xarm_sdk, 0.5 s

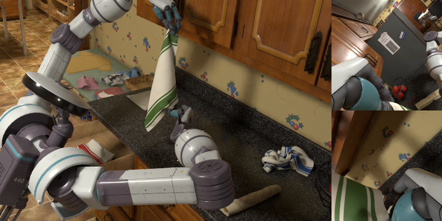R 686 17 1140, -4 100 -7, 100 4 -5, 15, tips 21 41 153, 30 75 155, 5 77 154. L 689 41 1491, 25 -36 -90, 0 93 -37, 0, tips 21 -50 154, 30 -64 155, 6 -61 154. Base. Camera -305 -1171 1957, 55 68 -47, 79 -60 6
right.set_servo_cartesian([685.5, 17.3, 1140.0, -147.7, -85.0, 59.9])
right.set_gripper_position(106)
right.move_thumb(21.3, 40.7, 153.3)
right.move_index(30.0, 75.2, 154.7)
right.move_middle(5.4, 76.7, 154.0)
left.set_servo_cartesian([689.2, 41.3, 1490.8, -157.5, 13.6, -174.6])
left.set_gripper_position(0)
left.move_thumb(21.0, -49.5, 154.2)
left.move_index(29.6, -63.9, 155.3)
left.move_middle(6.5, -61.2, 154.2)
base.move(0.0, 0.0, 0.0)

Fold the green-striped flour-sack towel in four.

right.set_gripper_position(0)
right.move_thumb(21.4, 49.2, 153.3)
right.move_index(30.0, 64.6, 154.8)
right.move_middle(5.4, 68.9, 155.1)
left.set_servo_cartesian([689.1, 41.3, 1490.9, -157.5, 13.6, -174.6])
left.move_thumb(25.5, -85.9, 137.7)
left.move_index(28.4, -39.5, 144.2)
left.move_middle(6.6, -51.3, 148.8)
base.move(0.1, -0.1, 0.0)
